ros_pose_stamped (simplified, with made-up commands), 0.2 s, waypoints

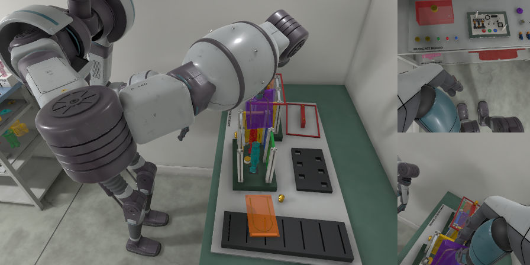R 634 -103 1177, -6 3 -100, 1 100 3, 3, tips 21 44 153, 33 66 155, 9 69 155. L 232 135 786, -56 -50 -66, -69 -16 71, 119, tips 21 14 152, 30 -130 154, 6 -130 154. Base. Camera 600 -828 1635, -17 74 -65, 98 16 -7
right_pose: {position: {x: 0.6343, y: -0.1035, z: 1.1770}, orientation: {x: -0.006, y: -0.999, z: -0.013, w: 0.030}}
right_gripper: {position: 0.0027}
right_thumb: {thumb_x: 0.0213, thumb_y: 0.0443, thumb_z: 0.1531}
right_index: {index_x: 0.0330, index_y: 0.0659, index_z: 0.1551}
right_middle: {middle_x: 0.0087, middle_y: 0.0687, middle_z: 0.1552}
left_pose: {position: {x: 0.2319, y: 0.1355, z: 0.7858}, orientation: {x: 0.754, y: -0.511, z: -0.099, w: 0.402}}
left_gripper: {position: 0.1190}
left_thumb: {thumb_x: 0.0214, thumb_y: 0.0135, thumb_z: 0.1519}
left_index: {index_x: 0.0299, index_y: -0.1296, index_z: 0.1536}
left_middle: {middle_x: 0.0058, middle_y: -0.1301, middle_z: 0.1545}
base: {forward: 0.0000, left: 0.0000, turn_left: 0.000}

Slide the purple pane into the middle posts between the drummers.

right_pose: {position: {x: 0.6351, y: -0.1031, z: 1.1769}, orientation: {x: -0.006, y: -0.999, z: -0.013, w: 0.031}}
right_gripper: {position: 0.0000}
right_thumb: {thumb_x: 0.0239, thumb_y: 0.0609, thumb_z: 0.1480}
right_index: {index_x: 0.0307, index_y: 0.0547, index_z: 0.1508}
right_middle: {middle_x: 0.0083, middle_y: 0.0627, middle_z: 0.1527}
left_pose: {position: {x: 0.2328, y: 0.1356, z: 0.7861}, orientation: {x: 0.754, y: -0.511, z: -0.098, w: 0.402}}
base: {forward: 0.0001, left: 0.0001, turn_left: 0.000}
